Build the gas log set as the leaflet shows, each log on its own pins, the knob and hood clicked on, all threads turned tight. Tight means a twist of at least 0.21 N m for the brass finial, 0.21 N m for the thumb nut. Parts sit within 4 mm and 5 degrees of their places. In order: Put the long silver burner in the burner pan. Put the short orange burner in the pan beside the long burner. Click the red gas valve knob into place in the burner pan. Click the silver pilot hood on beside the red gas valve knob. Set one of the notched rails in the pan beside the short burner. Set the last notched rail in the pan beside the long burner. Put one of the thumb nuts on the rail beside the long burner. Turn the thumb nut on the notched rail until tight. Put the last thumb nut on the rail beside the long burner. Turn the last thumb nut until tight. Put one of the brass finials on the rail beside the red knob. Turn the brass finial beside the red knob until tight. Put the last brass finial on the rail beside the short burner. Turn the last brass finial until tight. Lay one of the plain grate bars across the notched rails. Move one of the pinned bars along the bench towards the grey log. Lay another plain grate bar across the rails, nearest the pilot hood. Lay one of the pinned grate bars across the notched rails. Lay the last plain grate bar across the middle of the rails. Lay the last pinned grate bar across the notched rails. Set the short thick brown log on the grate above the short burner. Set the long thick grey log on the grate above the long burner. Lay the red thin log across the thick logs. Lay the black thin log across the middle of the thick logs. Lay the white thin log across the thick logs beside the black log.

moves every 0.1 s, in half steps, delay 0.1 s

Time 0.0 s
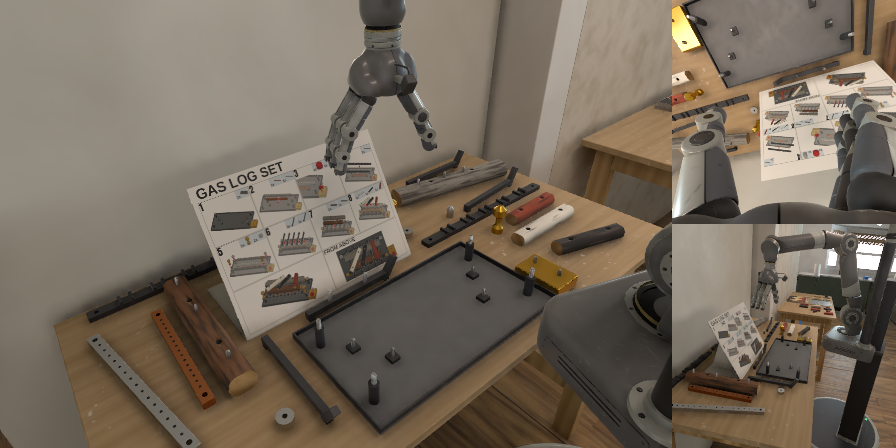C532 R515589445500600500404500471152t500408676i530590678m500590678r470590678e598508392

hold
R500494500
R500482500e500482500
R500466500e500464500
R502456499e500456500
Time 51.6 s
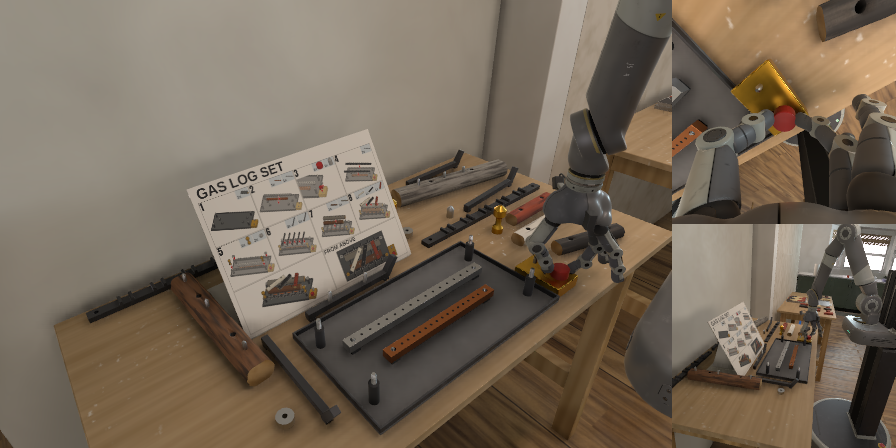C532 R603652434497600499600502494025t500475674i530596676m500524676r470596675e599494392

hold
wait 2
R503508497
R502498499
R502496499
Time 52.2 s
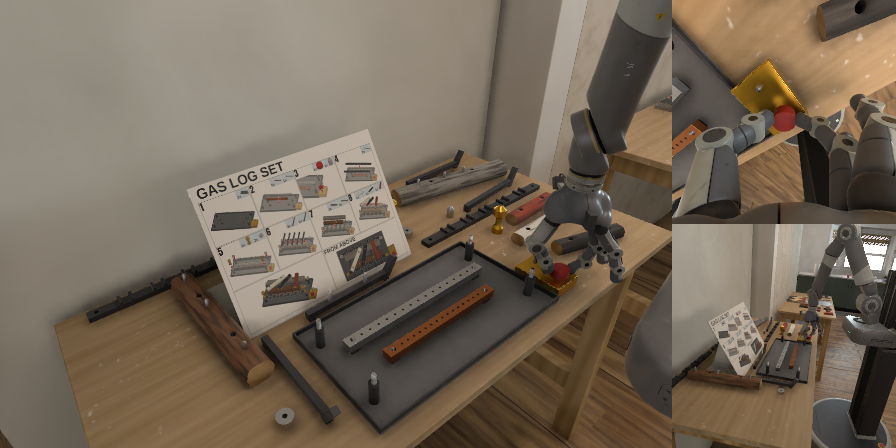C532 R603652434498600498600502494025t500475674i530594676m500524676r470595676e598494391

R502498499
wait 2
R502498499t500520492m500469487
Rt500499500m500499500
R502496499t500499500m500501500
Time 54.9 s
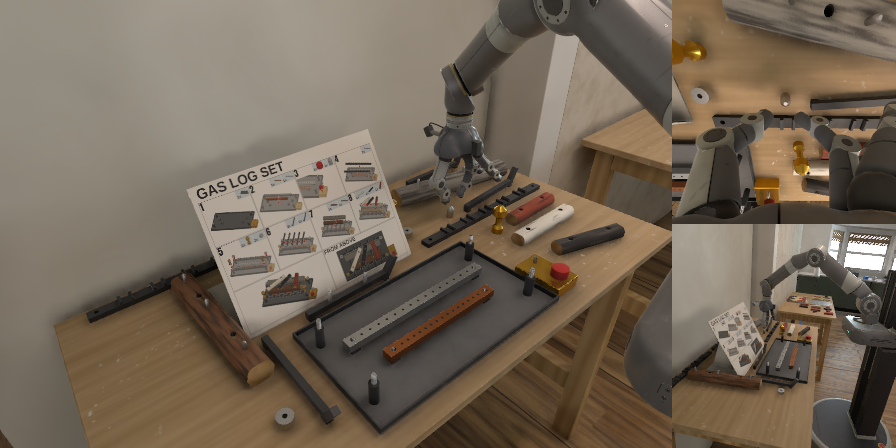C532 R564648504501600499583499556028t500473676i530625656m500524678r470625657e580526421

R500504504
R500500500501500502500
hold
hold
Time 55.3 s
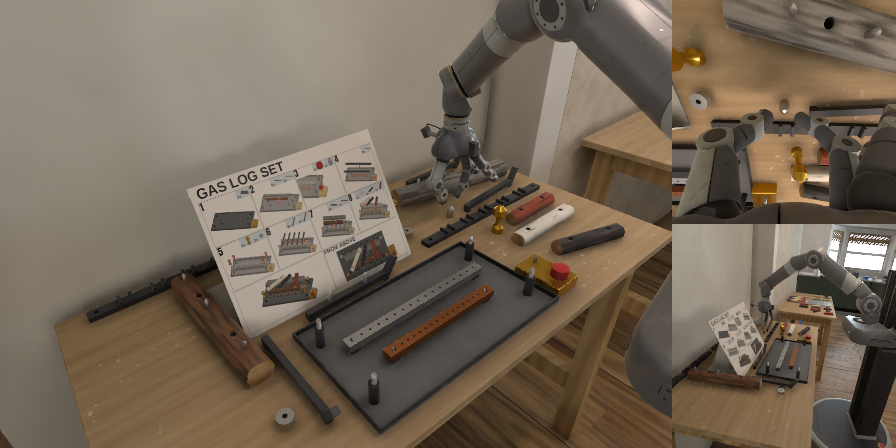C532 R563648506501600500582500557028t500473676i530625656m500524678r470625657e579528423

R502500499500508500500
R502500499502520499500
R502500499502534499500
R502500499500544500500
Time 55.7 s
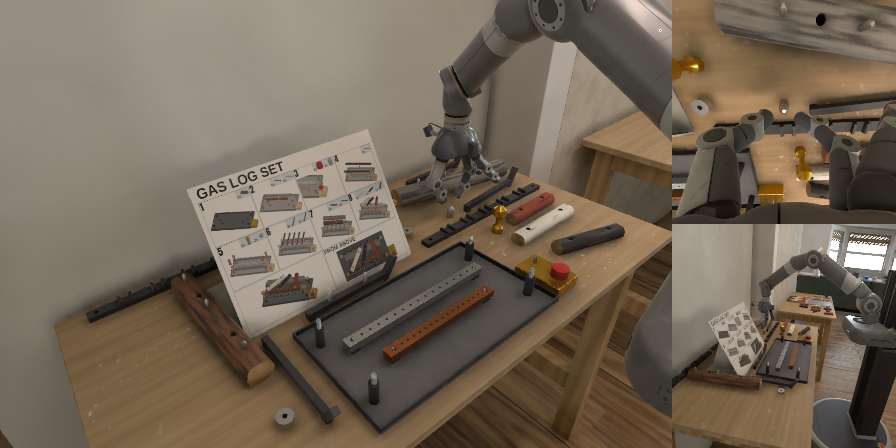C532 R564648506501600501590499544028t500473676i530625656m500524678r470625657e578528422

R501500497500548500500
R502498499500546500500
R500498500502534499500
R500500500502522499500
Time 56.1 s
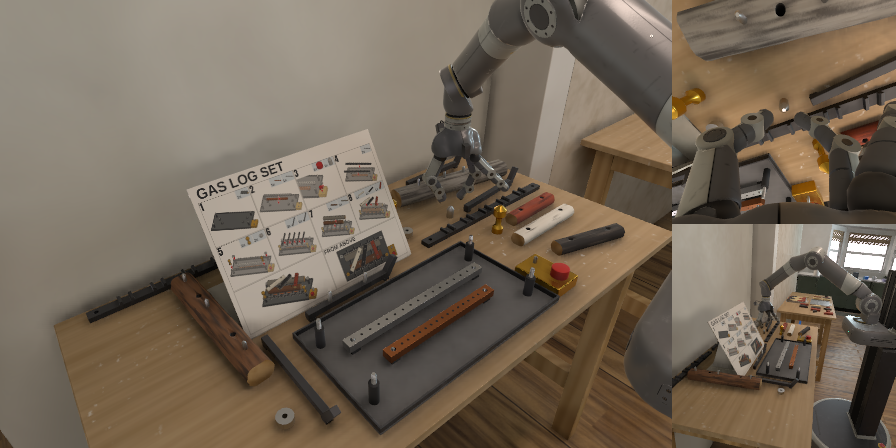C532 R564648506501600501599499512028t500473676i530625656m500524678r470625657e575529421

R499502498500510500500
R500500500
hold
hold
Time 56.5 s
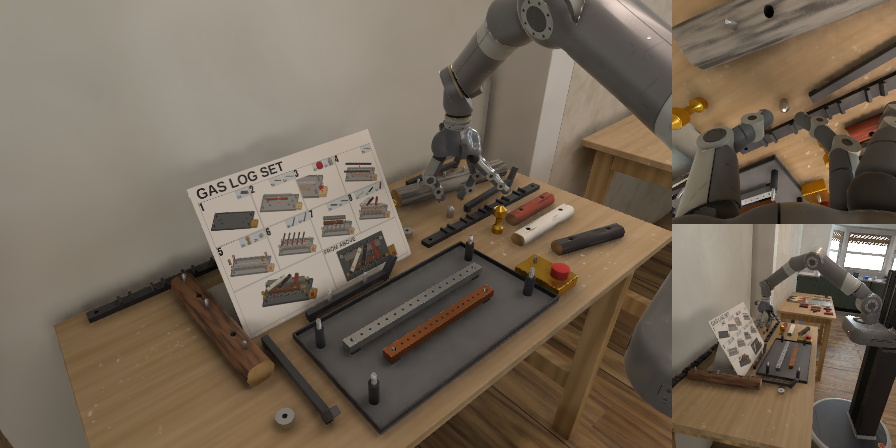C532 R564648506501600501600499507028t500473676i530625656m500524678r470625657e574529421

R500512500
R500526500500502500500
R500532500
R500530500
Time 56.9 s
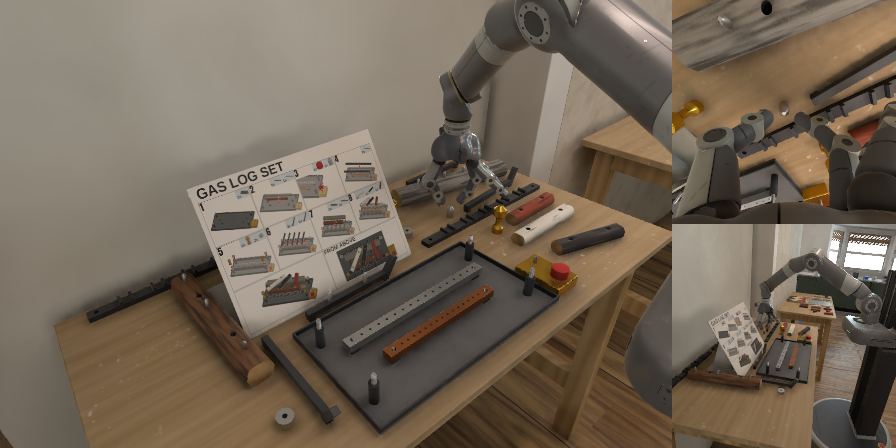C532 R564652506501600501600499506028t500473676i530625656m500524678r470625657e574531421

R502526499
R502522499
R500514500
R500506500t500504500m500496500
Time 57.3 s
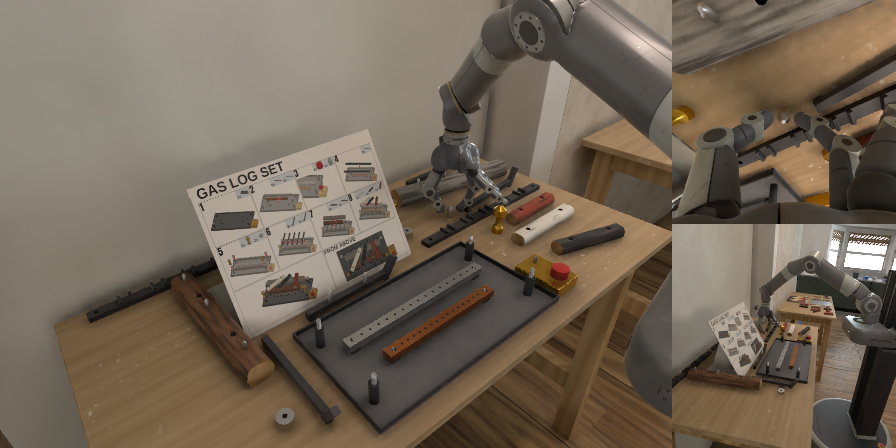C532 R564658506501600501600499506028t500473676i530625656m500524678r470625657e573534423

R500502500
R500502500t500504500m500495500
R500502500t500504500m500495500
Rt500504500m500495500
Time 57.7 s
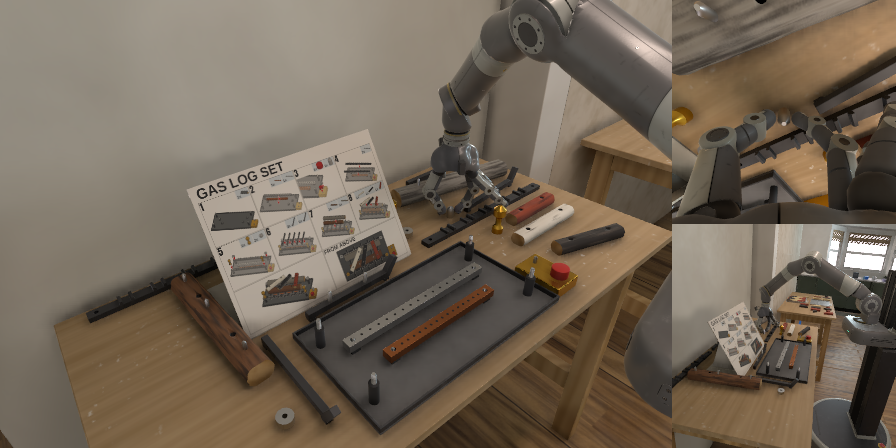C532 R564658506501600501600499506019t500477676i530625656m500519678r470625657e573534423

Rt500504500m500495500
Rt500499500m500499500
Rt500502499i500498502m500496498r500499501
Rt500505498i500495505m500491496r500496503
R500498500t500508497i500493506m500489495r500491507
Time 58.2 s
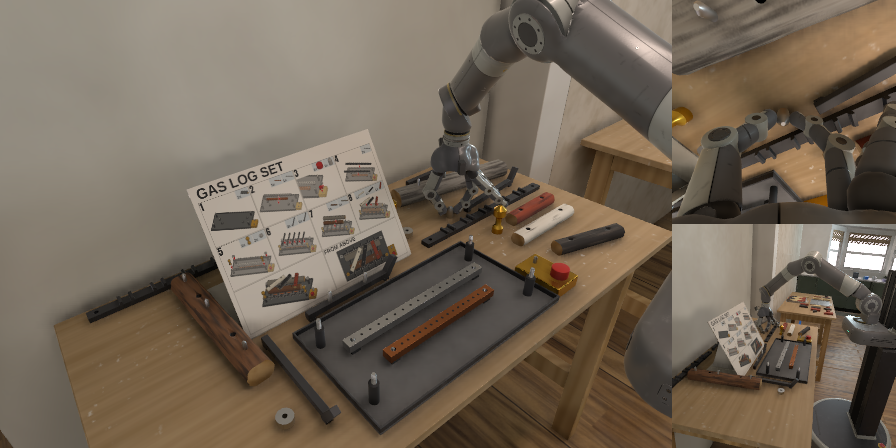C532 R564658506501600501600499506014t500479676i530624658m500516678r470623658e573534423

R501482497i500492507m500490496r500492506
R503460497i500492506r500492506
R506432489i500492506r500492506
R510416476i500492506r500492505
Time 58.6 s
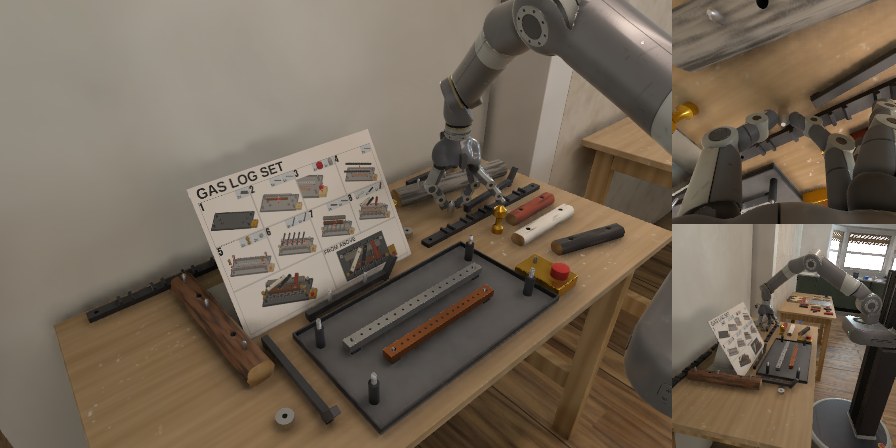C532 R565650504501600501600499506013t500480675i530614666m500516677r470613666e574529420

R520424455500498500500i500492505r500492505e525430455
R533446434498496501500r500492505
R544474413498494501500i500497502r500492505
R550496397i500495503r500492505
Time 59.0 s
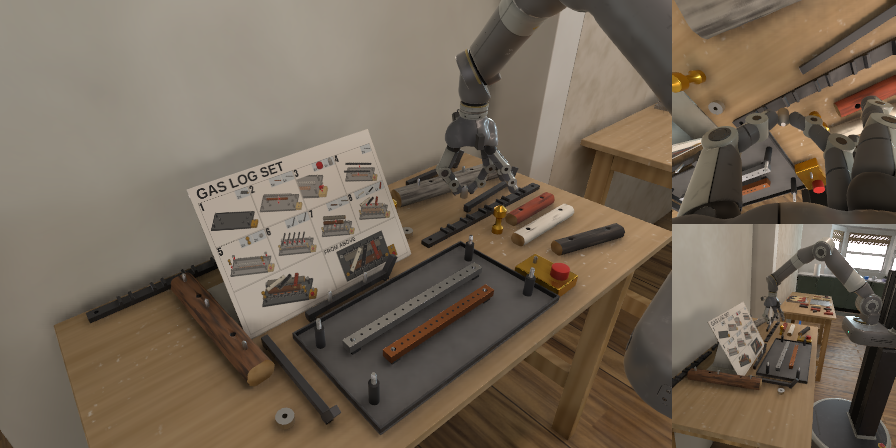C532 R572638490500600501600500509013t500480675i530606671m500516677r470603672e581513409

R554506389499496498500
R555510388499494498500i500497501
R555516388497494499500i500498501r500499500
R554520391497494499500
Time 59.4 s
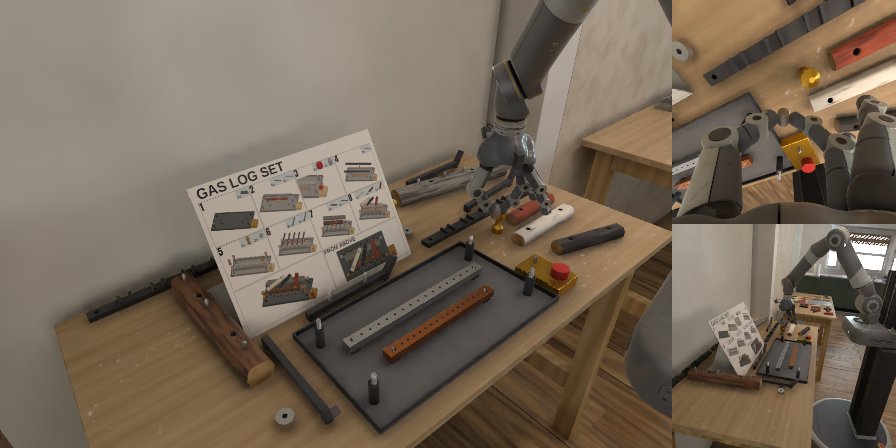C532 R582640469500600502599500513013t500480675i530602673m500516677r470598675e586503398

R549518399i500496502
R542516413497496499500i500497501r500498501
R530514438
R517510463i500498501r500497501
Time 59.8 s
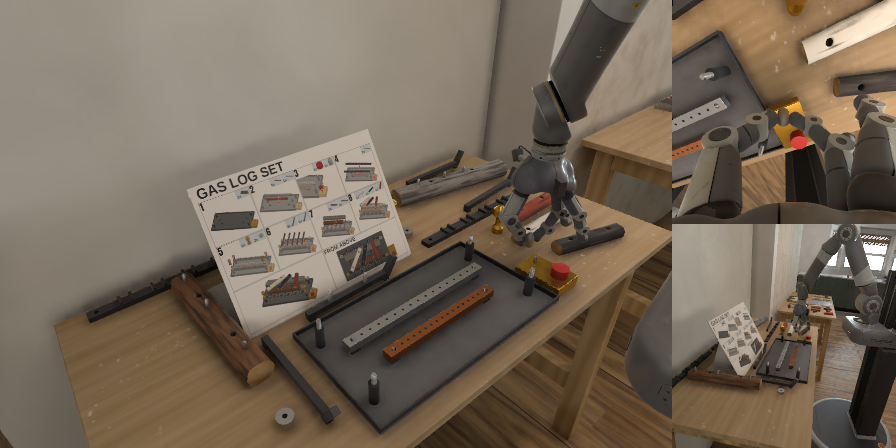C532 R593644446500600501599500516013t500480675i530598675m500516677r470596676e595494388

R508506484i500497501
hold
hold
hold
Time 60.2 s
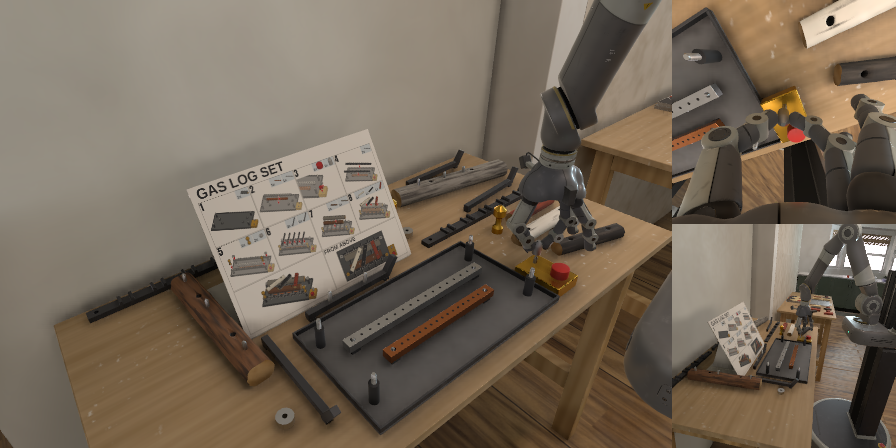C532 R594645444500600500599500516013t500480675i530595676m500516677r470594676e595494388

hold
R500504500
R501508502502500499500
R503510503
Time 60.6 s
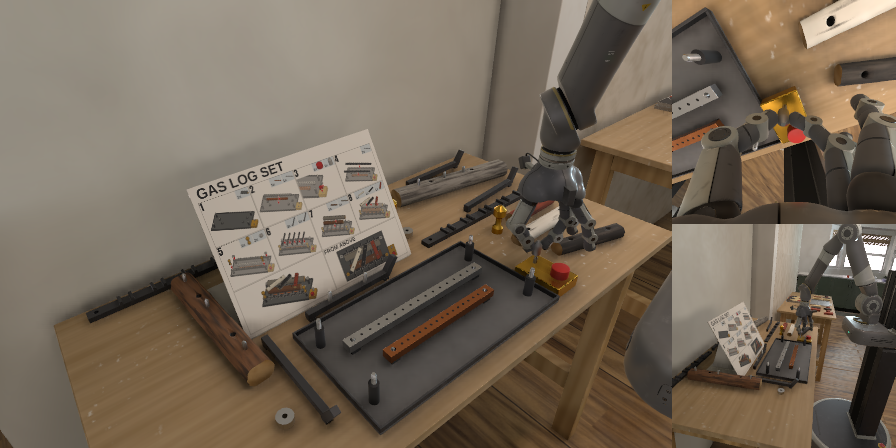C532 R594646445500600501599499516013t500480675i530595676m500516677r470594676e595494389

R503512501
R500512500
R500510500
R500510500
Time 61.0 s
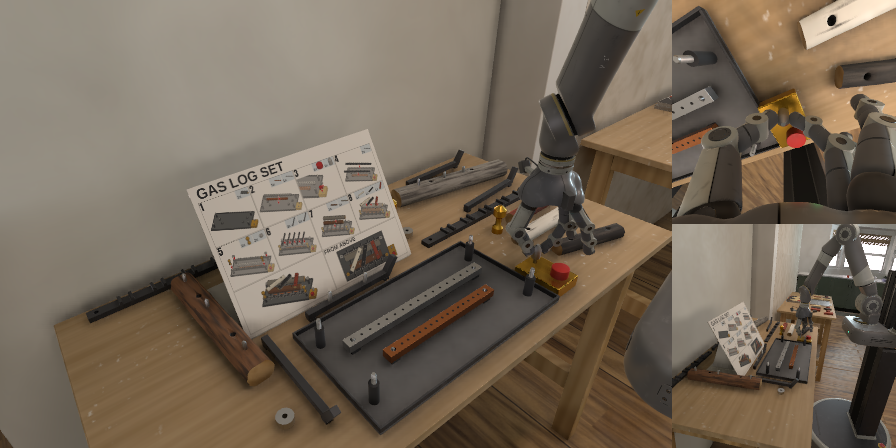C532 R595648445501600501599499516013t500480675i530595676m500516677r470594676e594495390

R500510500
R500510500
R500508500
R500504500
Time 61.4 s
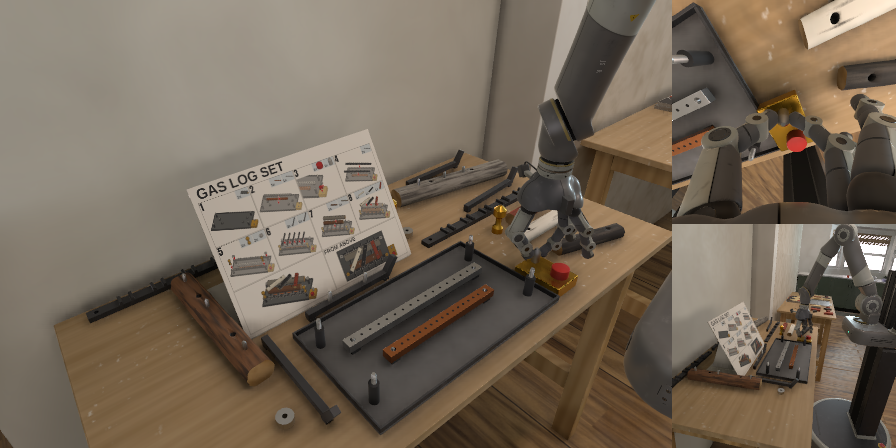C532 R595650445501600501599499516013t500480675i530595676m500516677r470594676e593497393

hold
hold
Rt500511496i500502499m500485494r500503499
R500500500t500523490i500506497m500468483r500507497
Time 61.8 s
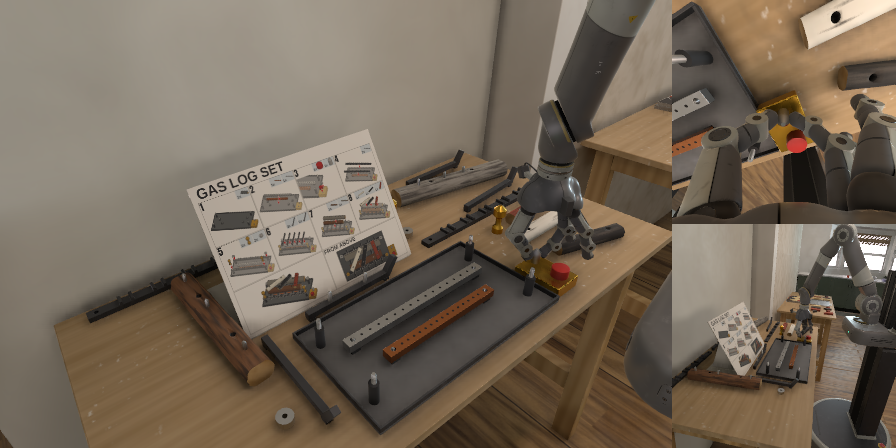C532 R595650445501600501599499516013t500480675i530595676m500516677r470595676e593497393

R500506500t500535481m500451467r500506497
R499510498t500537478i500501499m500447461r500501499
R501514497i500497501r500497501
R501518497t500535479i500496502r500496502
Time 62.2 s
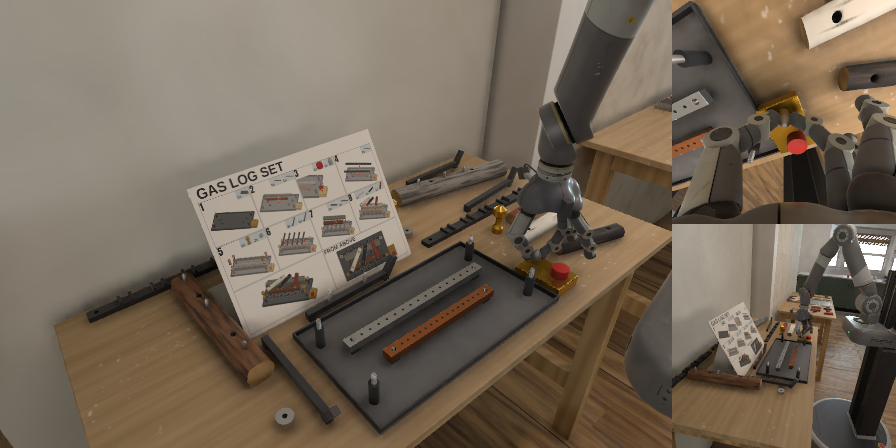C532 R595651445500600501599499516010t500483674i530598674m500516677r470599674e593497394

R502520495i500497502m500446462r500497502
R502522495
R502524495
hold
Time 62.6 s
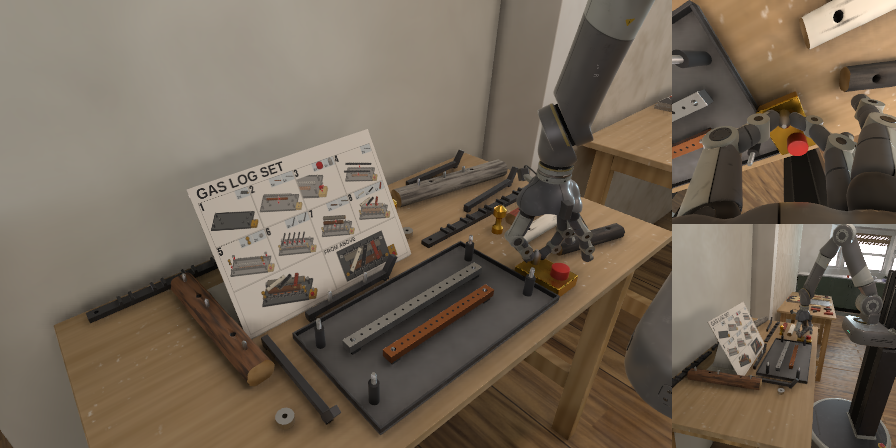C532 R595653445500600502599499516009t500483673i530596676m500515676r470596676e592498395

hold
R504512494
R503502497
R502490499
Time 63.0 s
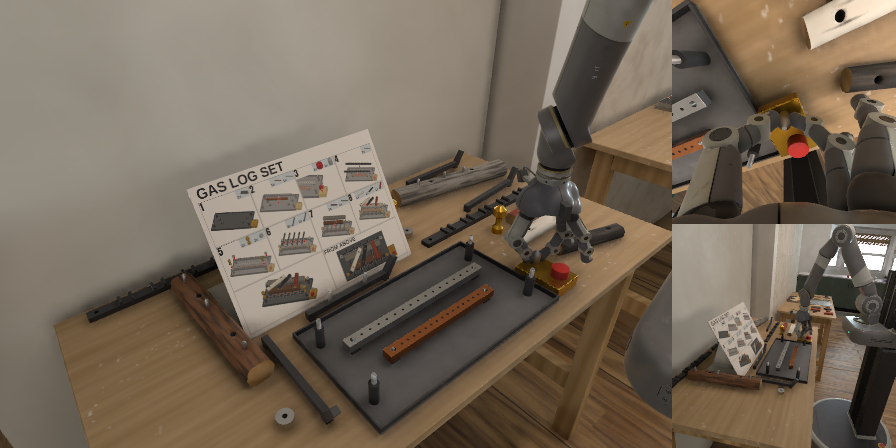C532 R594653445501600502599499516009t500483673i530595676m500515676r470596676e592498394

R502490499
hold
hold
R500490500t500519492m500469485
Rt500501500m500499500
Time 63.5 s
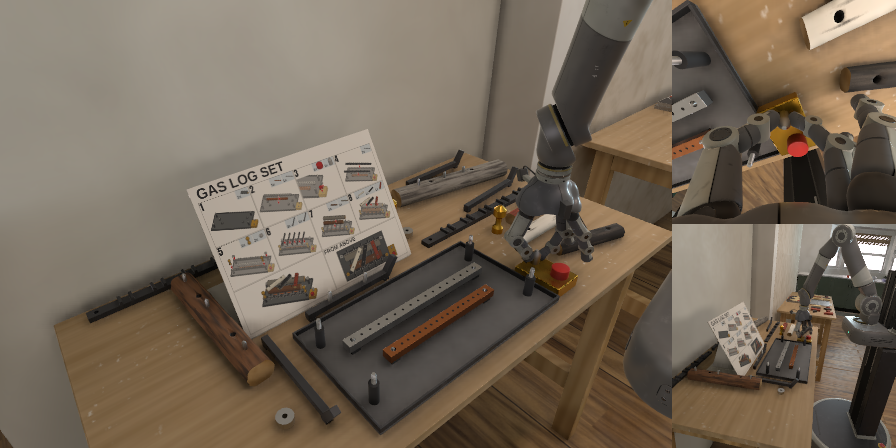C532 R595652445501600501599499516009t500483674i530595676m500515677r470596676e592498394

R500490500t500499500m500501500
Rt500498499m500502499
hold
Rt500499499
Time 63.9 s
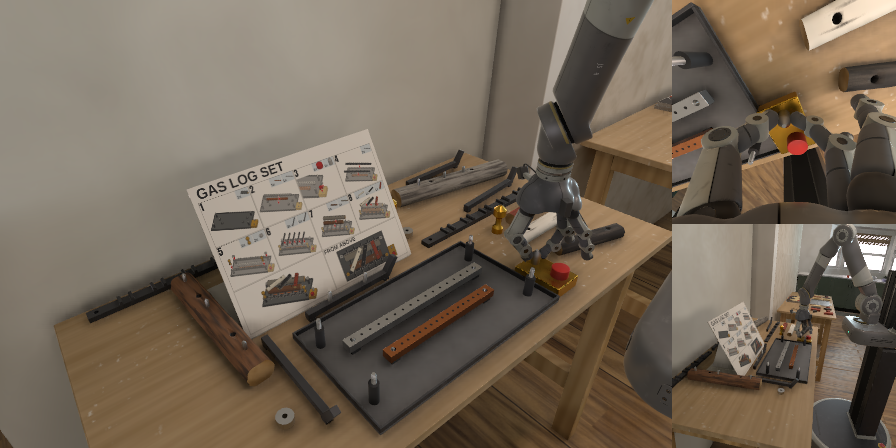C532 R595651445501600501599499516015t500480674i530595676m500518678r470596676e593497393

R499498498
R499490498
R500480500
R500466500t500502500
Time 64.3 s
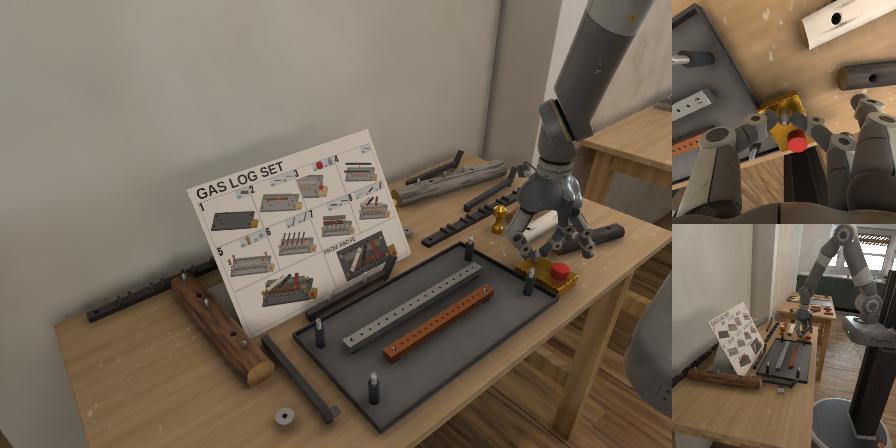C532 R594649445500600501599499516016t500479674i530595676m500519677r470596676e594496391

R500460500t500501500i500505497m500501500r500505497
R500466500t500498502i500516491m500503501r500517491
R500478500t500496502i500520488r500517490
R500490500i500519488m500503501r500516489
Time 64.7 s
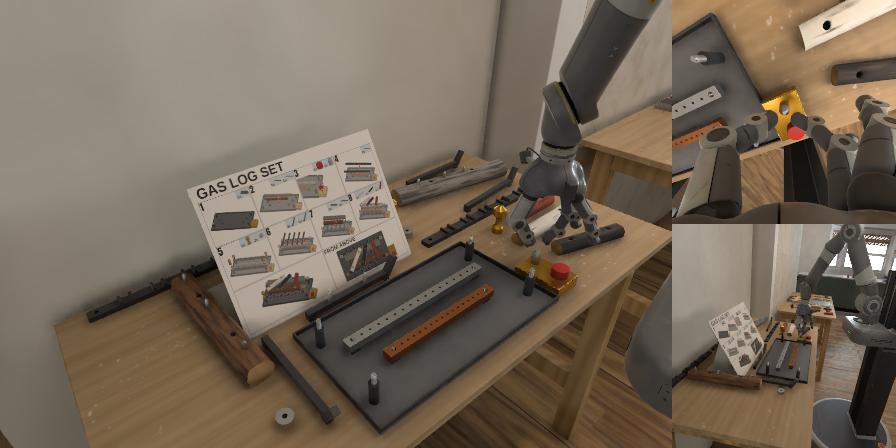C532 R595641445500600501599499516019t500478675i530608669m500521678r470609669e597493385

R500496500t500497501i500513491r500510492
Ri500510493r500511491
Ri500506495r500509493
Rm500501500
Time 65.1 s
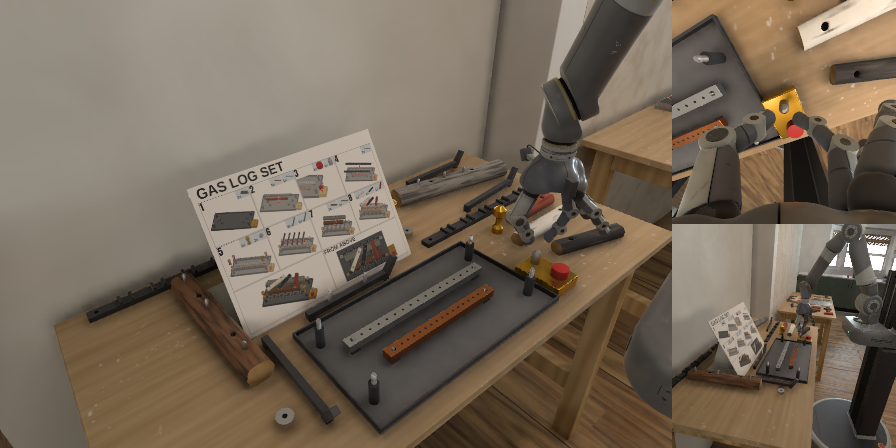C532 R595641445501600501599499516023t500476676i530623658m500522678r470622659e597492385

Rt500490504i500496503m500510503r500498502
Rt500468507i500488509m500532506r500485511
Rt500446504i500479514m500548504r500476517
Rt500442497i500476513m500556497r500472516
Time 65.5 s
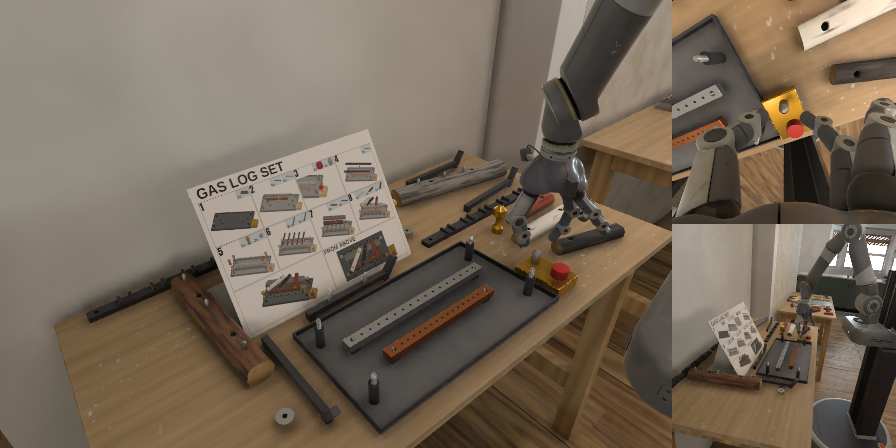C532 R595641445501600501599499516058t500459681i530612668m500541683r470616664e597492385

Ri500484507m500540494r500479511
Rt500475493
Ri500498500m500508497
Rt500495498m500503499
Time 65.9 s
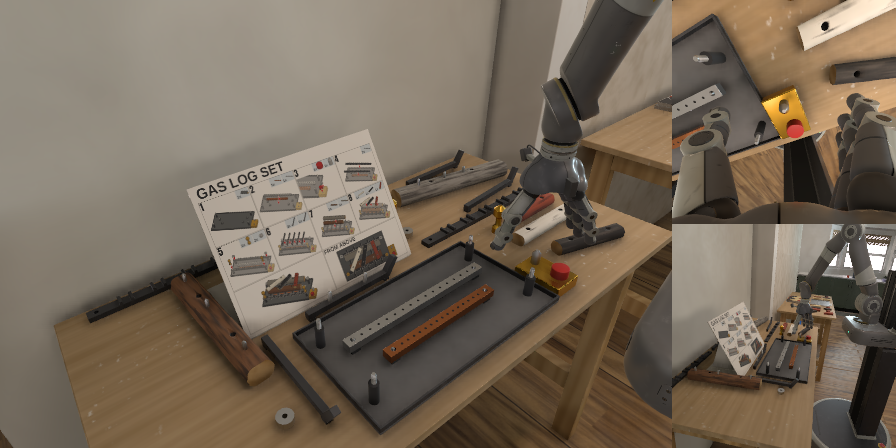C532 R595641445501600501599499516152t500409677i530591678m500589678r470591678e597492385

R499500503t500502499i500495500m500497500r500495500
R499500518500508500500t500511500i500488500m500488500r500487500
R497498540498520501500t500512500i500488500
R495498571496536502500t500510500i500489500m500490500r500489500
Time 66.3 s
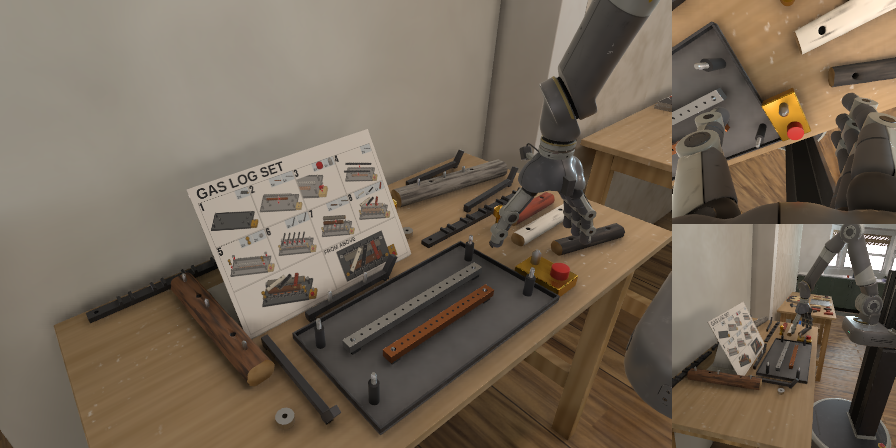C532 R594641447500600501599499512143t500415677i530582679m500581679r470582679e596493386

R492498596497548503500t500508500i500489500m500489500r500489500
R491496614497558503500t500506500i500489500m500489500r500489500
R490496623496562502500t500506500i500489500m500489500r500489500
R490496628496564502500t500507499i500489500m500489500r500489500
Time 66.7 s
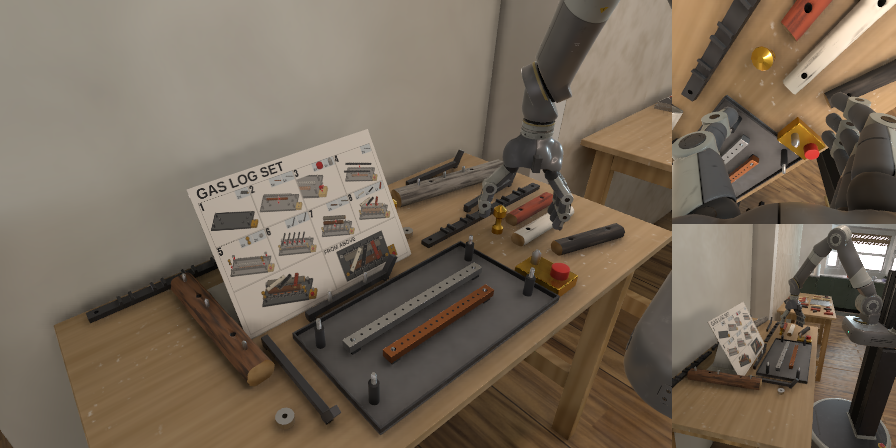C532 R592640473499600497594500466119t500425677i530567678m500567678r470567678e585505402

R490496628496564502500t500507499i500489500m500489500r500488500
R492496622496562502500t500508499i500489500m500489500r500488500
R491502614498556501500t500509500i500489500m500489500r500488500
R494524585498542501500t500510500i500488500m500489500r500488500
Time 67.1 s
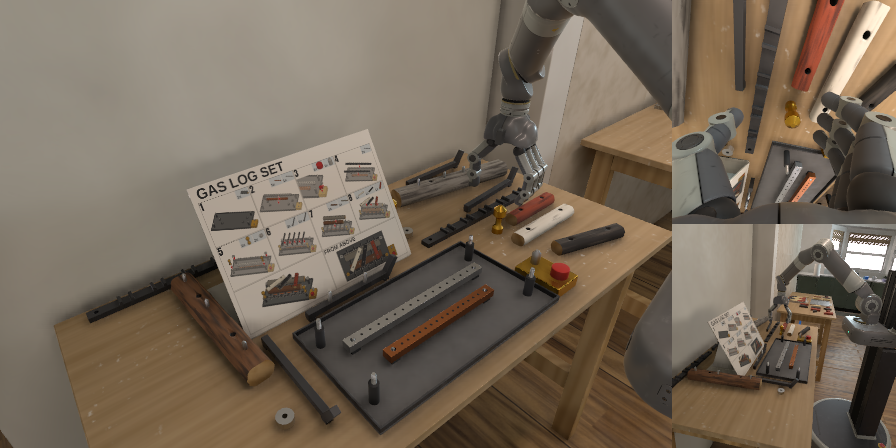C532 R590639500497600494568498427097t500434676i530554678m500554678r470553678e579523419

R497546549500526500500t500510500i500488500m500488500r500488500
R500548522503512501500t500511500i500488500m500488500r500488500
R500536506t500511500i500488500m500488500r500488500
R500518500t500510500i500488500m500488500r500488500
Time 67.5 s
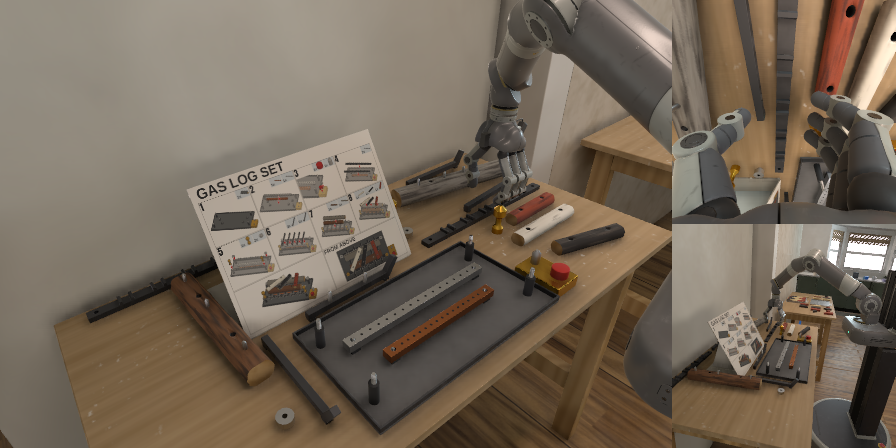C532 R589649507496600494558498419072t500445676i530540678m500540679r470539678e578533426

R499506498t500511500i500487500m500487500r500488500
Rt500512500i500488500m500487500r500488500
Rt500512500i500494500m500494500r500494500
Rt500512500i500495500m500495500r500496500
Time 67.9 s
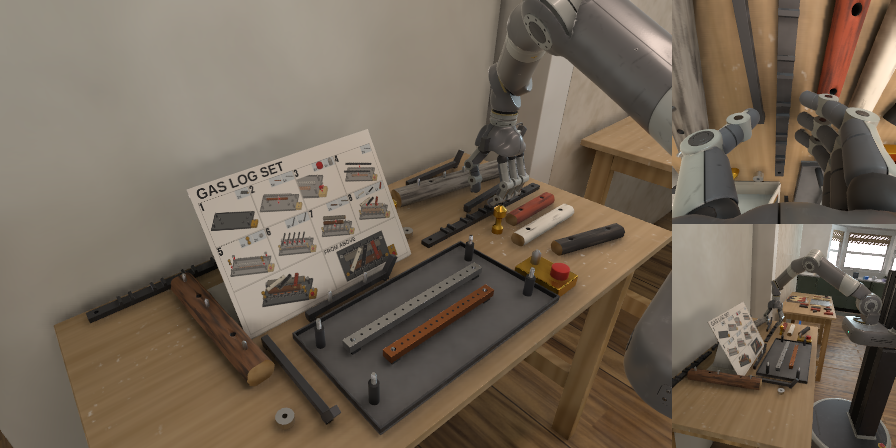C532 R589650507495600495559499419045t500458676i530526678m500526679r470526678e578533425

Rt500512500
Rt500513500
Rt500508498i500495499m500495499r500495499
Rt500503500i500500499m500500499r500499500
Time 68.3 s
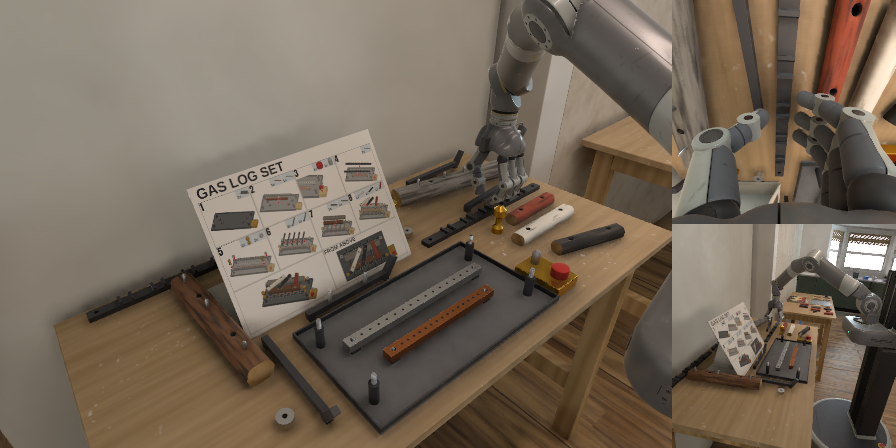C532 R589650507495600495559499419031t500470676i530524678m500524679r470524678e578533425

R503510503499500498500t500506498i500497499m500497499r500497499
R506522504t500502500i500502500m500502500r500502500
R506528504497500499500
R503528501t500500501
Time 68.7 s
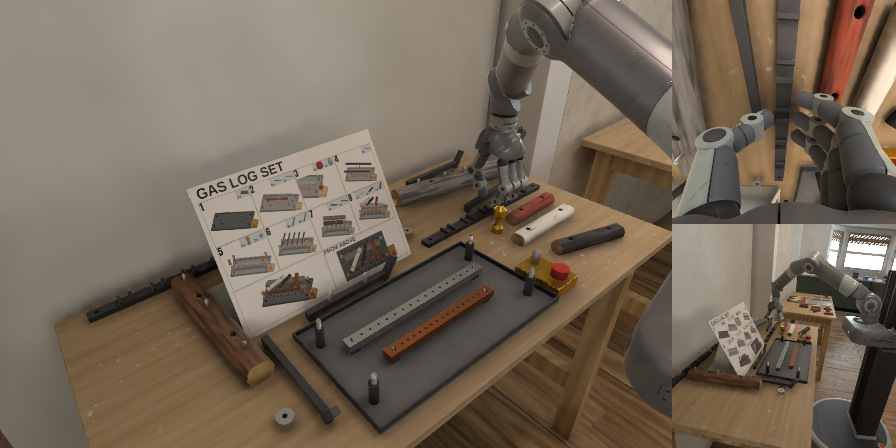C532 R590654508496600494559497419026t500474675i530523678m500523678r470523678e578536428

R502526499
R502526499
R502518499
R500508500i500498500m500498500r500498500
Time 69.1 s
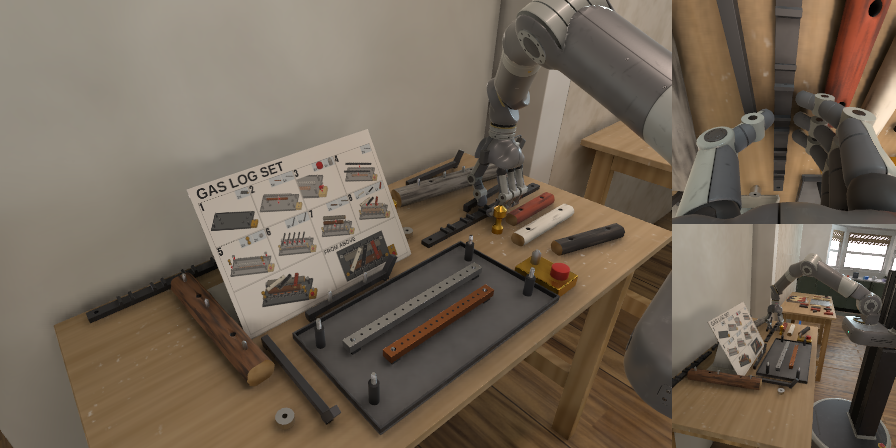C532 R590659508496600494559497419026t500474676i530524678m500524678r470524678e578539429

R498506501i500496500m500496500r500495500
Rm500496500
R499502503i500496500m500496500r500495500
Ri500496500m500499500r500500501
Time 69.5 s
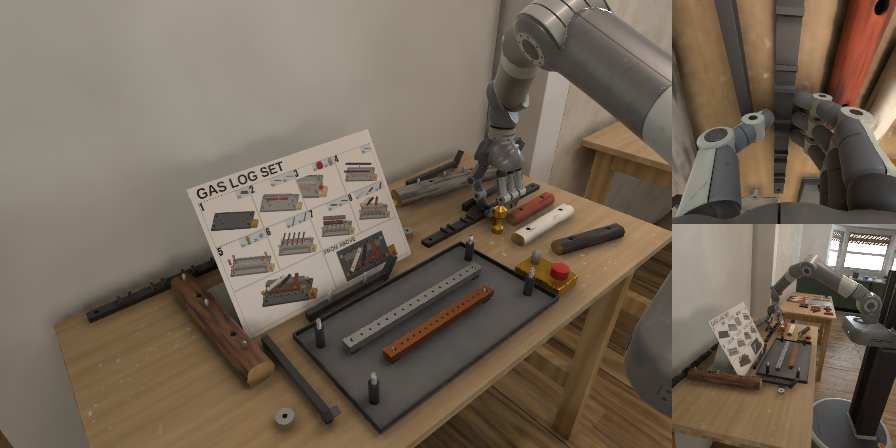C532 R590660508496600494559497419023t500474676i530520678m500520678r470520678e578539429

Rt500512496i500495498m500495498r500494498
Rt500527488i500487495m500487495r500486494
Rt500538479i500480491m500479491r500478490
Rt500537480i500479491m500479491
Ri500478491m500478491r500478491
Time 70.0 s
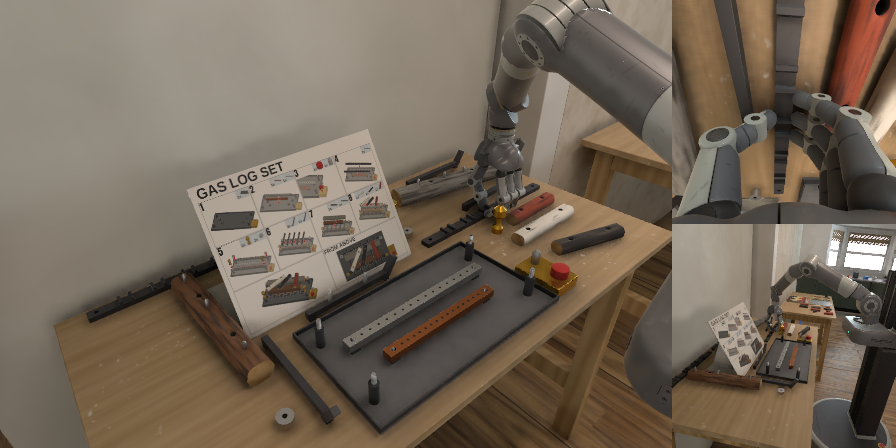C532 R590660508497600493559497419017t500479674i530519677m500519677r470519678e578539429

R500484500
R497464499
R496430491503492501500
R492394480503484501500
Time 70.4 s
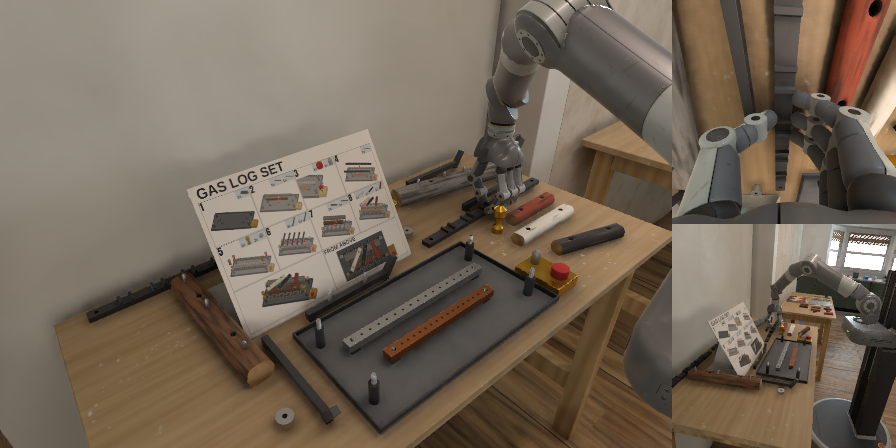C532 R590656508497600494559497420017t500479674i530518677m500519677r470520678e578538428

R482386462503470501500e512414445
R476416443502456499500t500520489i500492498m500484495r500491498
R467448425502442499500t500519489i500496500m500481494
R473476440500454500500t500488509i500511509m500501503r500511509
